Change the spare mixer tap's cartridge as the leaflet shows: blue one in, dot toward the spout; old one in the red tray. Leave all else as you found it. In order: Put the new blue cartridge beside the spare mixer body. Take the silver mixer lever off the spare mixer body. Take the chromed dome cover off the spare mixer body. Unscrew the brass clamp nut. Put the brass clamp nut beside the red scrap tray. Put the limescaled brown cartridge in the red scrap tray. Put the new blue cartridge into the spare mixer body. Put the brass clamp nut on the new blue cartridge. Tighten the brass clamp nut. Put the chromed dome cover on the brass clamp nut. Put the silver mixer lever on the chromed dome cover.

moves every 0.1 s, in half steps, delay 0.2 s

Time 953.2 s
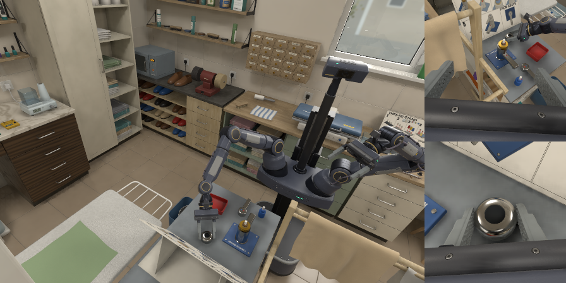C536 R516749400511561422401500486055e539671506 L640646422420553470465500594110e754651455

hold
hold
R501494502
R500476506
R500456513502498501500
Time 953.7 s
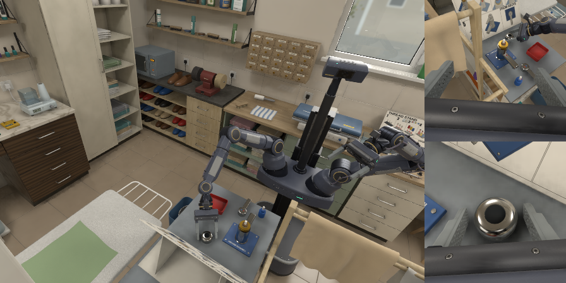C536 R516749400511561422401500486074e539671506 L640646422420553470465500594110e754651455

R502436520510498503500
R508432528520498504500
R519432529531498507500
R526444531543496509500
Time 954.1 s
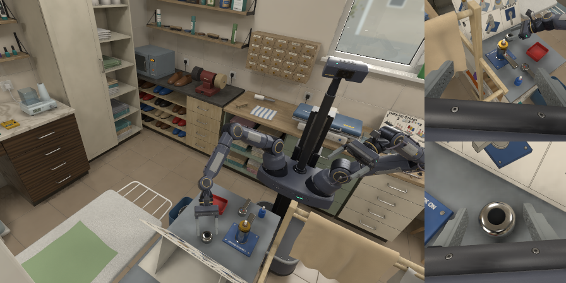C536 R516742402511563424401500485074e541664507 L640646422420553470465500594110e754651455

R535446529549494511500
R542448527552494509500
R554448521550496509500
R565450513549496511500
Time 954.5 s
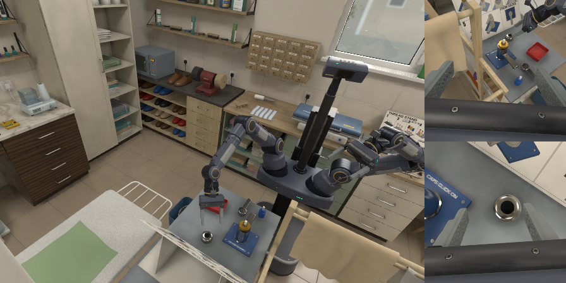C536 R520731408510580440402499483074e556650501 L640646422420553470465500594110e754651455

R581456501547494510500
R595460491547492510500
R600470480539494510500
R598478473531494507500
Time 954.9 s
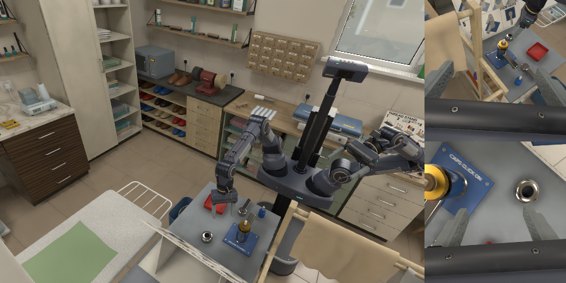C536 R531720411505596471402499479074e570645491 L640646422420553470465500594110e754651455

R580486476520496504500
R556492481511496503500
R530496492506498502500
hold
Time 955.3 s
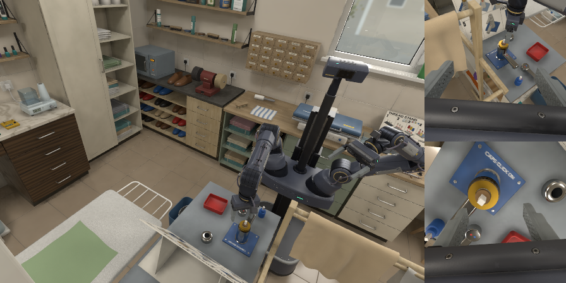C536 R553714405501600497403500474074e582649480 L640646422420553470465500594110e754651455

hold
R499500502
R499502502
R499514502
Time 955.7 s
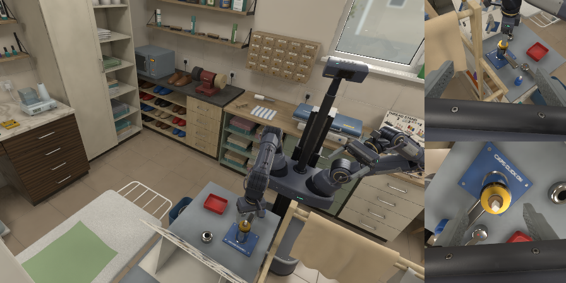C536 R557714404500600500404500474074e584650478 L640646422420553470465500594110e754651455

R499530504
R499542504
R498544501
R499540502
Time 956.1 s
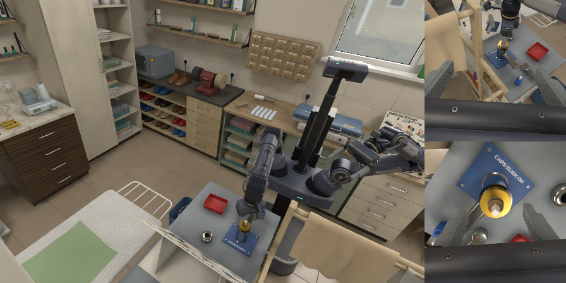C536 R556718404500600500404500473074e584650477 L640646422420553470465500594110e754651455

R499532504
R499518504
hold
hold
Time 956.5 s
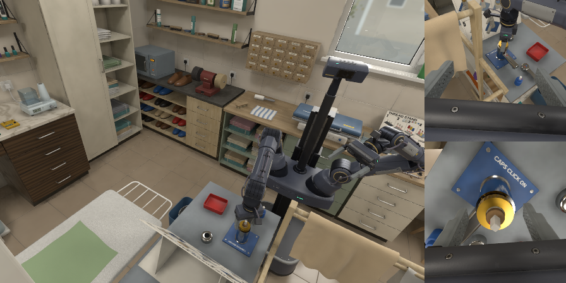C536 R556726404500600500404500473074e583652476 L640646422420553470465500594110e754651455

hold
R499498502500500500460
R499498502500500500460
R499498502500500500460
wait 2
R501500502500500500460
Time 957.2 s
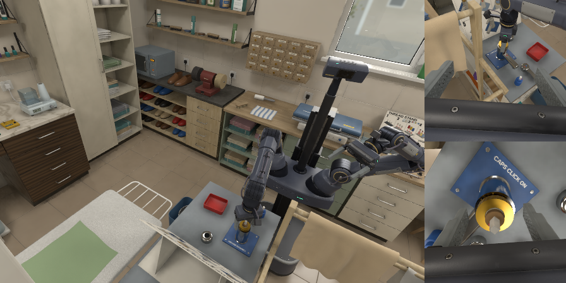C536 R556726404500600500404500474074e583652476 L640646422420553470465500594110e754651455

R499498502500500500460
R499498502500500500490
R499498502498476499490
R499498504498434499490
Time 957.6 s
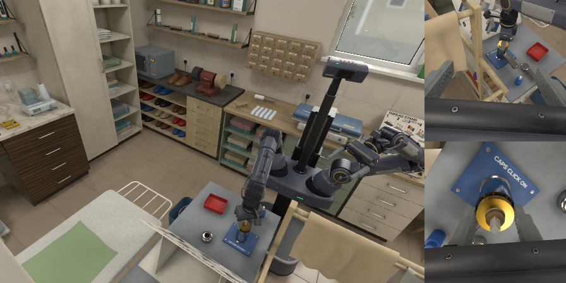C536 R556726404500600500404500473048e583652476 L640646422420553470465500594110e754651455

R499496504500404500500
R499496504500392500500
R499496504500392500500
R499496504500388500500
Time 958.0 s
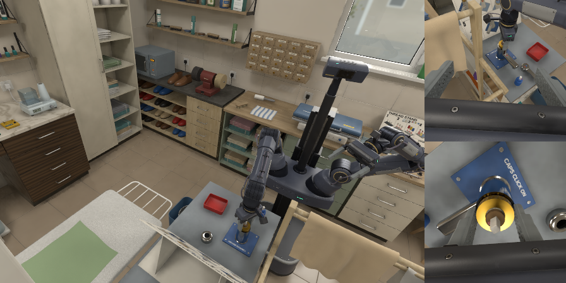C536 R556726404500600500421500438048e581652477 L640646422420553470465500594110e754651455

R499496502500390500500
R499496502500390500500e475508507
R499496502500388500500
R499496502500388500500
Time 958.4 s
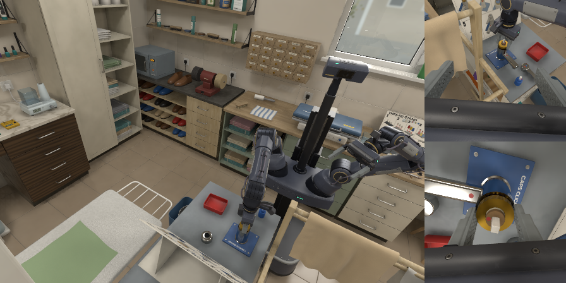C536 R556726404500600500487500401048e578653478 L640646422420553470465500594110e754651455

R499496502500388500500
R499496502500388500500
R499496502500390500500
R499496502500390500500
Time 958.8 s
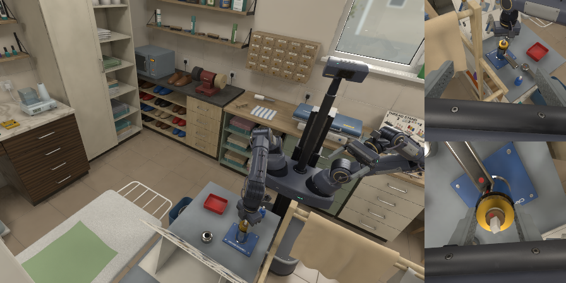C536 R556726404500600500562500421048e573654480 L640646422420553470465500594110e754651455

R499496502500390500500
R499496502500388500500
R499496502500390500500
R499496502500390500500
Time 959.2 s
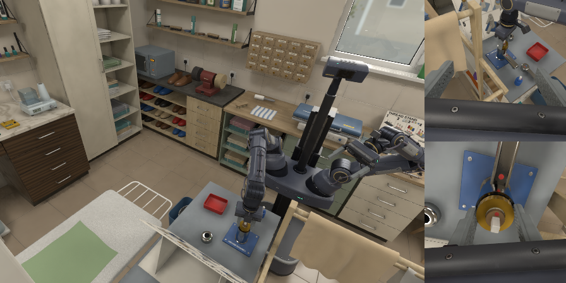C536 R556726404500600500599500488048e570655481 L640646422420553470465500594110e754651455

R499496502500388500500
R499496502500390500500
R499496502500390500500
R499496502500390500500
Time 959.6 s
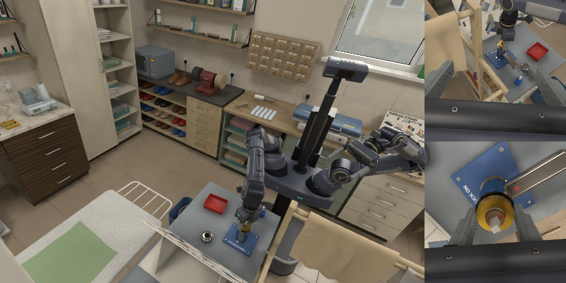C536 R556726404500600500579500562048e567657481 L640646422420553470465500594110e754651455

R499496502500388500500e480518502
R499496502500390500500
R499496502500390500500
R499496502500390500500
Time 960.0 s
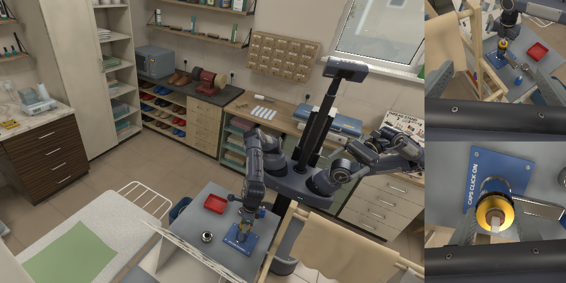C536 R556726404500600500511500599048e564659482 L640646422420553470465500594110e754651455

R499496502500390500500
R499496502500390500500
R499496504500414500500
R499496504500454500500
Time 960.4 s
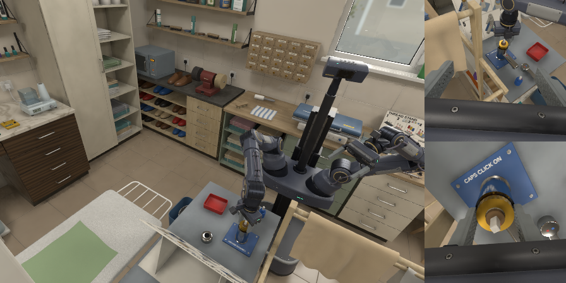C536 R556726404500600500446500584048e561662482 L640646422420553470465500594110e754651455

hold
hold
hold
R499496502500502500513
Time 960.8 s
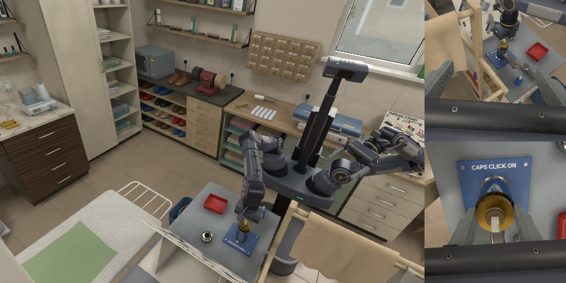C536 R556726404500600500412500548048e560663483 L640646422420553470465500594110e754651455

hold
hold
hold
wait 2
R501502502500524500500
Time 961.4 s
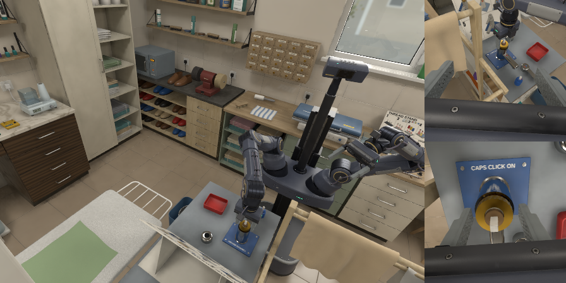C536 R556726404500600500413500549061e560663483 L640646422420553470465500594110e754651455

R501500502500566500500
R501498504500598500500
R501498504500610500500
R499498504500610500500
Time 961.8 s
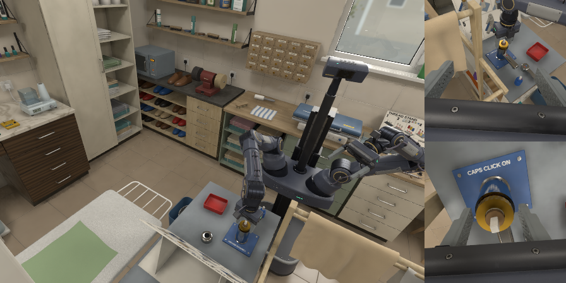C536 R556726404500600500431500572061e561662482 L640646422420553470465500594110e754651455

R499498502500612500500
R499498502500610500500e509496497
R501500502500610500500
R501498502500612500500
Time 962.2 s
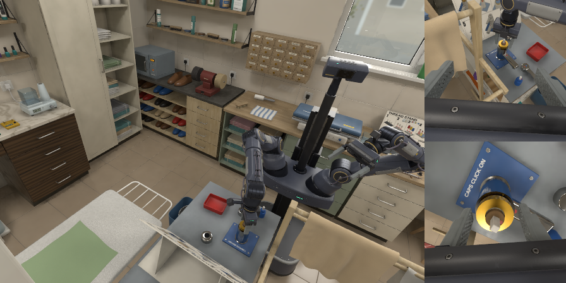C536 R556726404500600500502500600061e564659482 L640646422420553470465500594110e754651455

R501498502500610500500
R499498502500610500500
R499498502500610500500
R499498502498612499500
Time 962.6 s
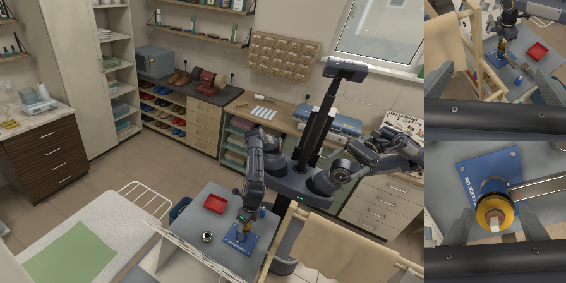C536 R556726404500600500565500576061e566658482 L640646422420553470465500594110e754651455

R499498502498612499500
R501498502500610500500
R499498502500612500500
R501500502500612500500
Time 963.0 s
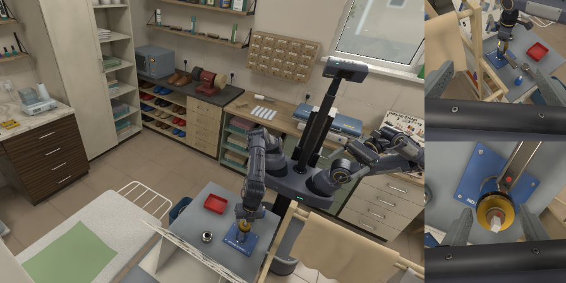C536 R556726404500600500600500508061e569656481 L640646422420553470465500594110e754651455

R499500504500612500500e509498497
R501498502501608498500
R499498504501610498500
R499498502500612500500
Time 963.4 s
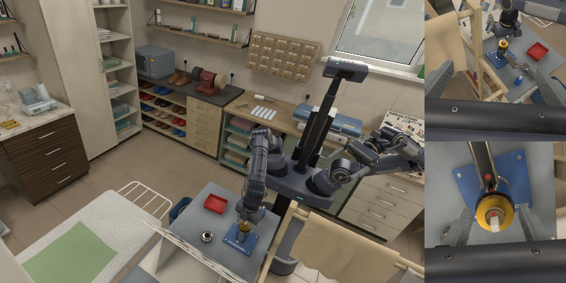C536 R556726404500600500568500427061e573654480 L640646422420553470465500594110e754651455

R501498502500610500500
R501498502500612500500
R499498502500612500500
R499500502500588500500
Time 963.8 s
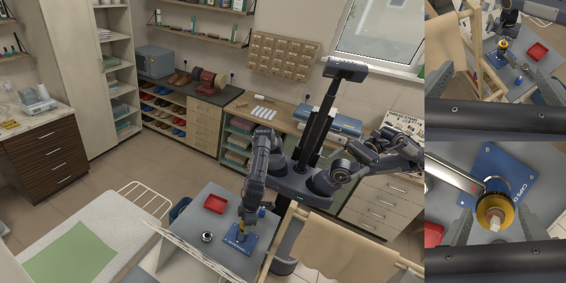C536 R556726404500600500497500400061e576653479 L640646422420553470465500594110e754651455

R499500502498544499500
hold
R499498504499500502500
hold
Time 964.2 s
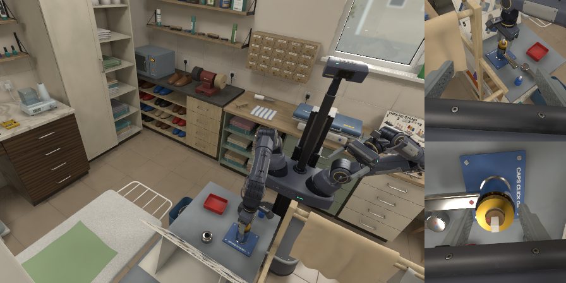C536 R556726404501600500449500414061e579653478 L640646422420553470465500594110e754651455

R501498502500500500500
R499498502500500500460
R499498502500500500460
R499498502500500500460
hold
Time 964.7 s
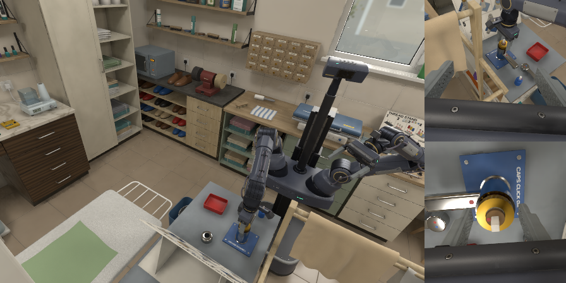C536 R556726404500600500449500414061e579652478 L640646422420553470465500594110e754651455

R499498502500500500460
R499498502500500500490
R499498502500476500490
R499498502500434500490
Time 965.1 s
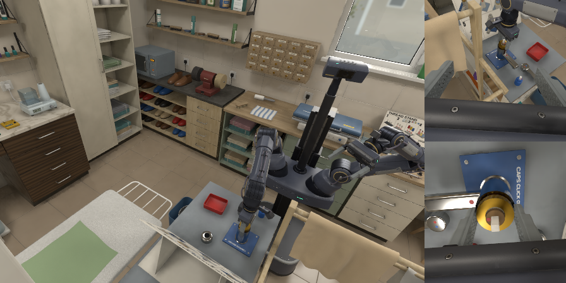C536 R556726404500600500449500414048e579652478 L640646422420553470465500594110e754651455

R499498502500402500500
R499498502500392500500
R499498502500388500500
R499498502500390500500
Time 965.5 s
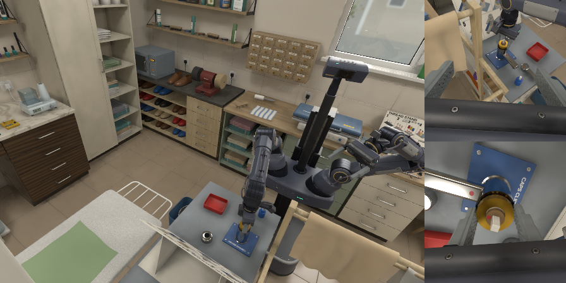C536 R556726404500600500496500400048e577653478 L640646422420553470465500594110e754651455

R499498502500388500500
R499498502500390500500
R499498502500390500500
R499498504500390500500
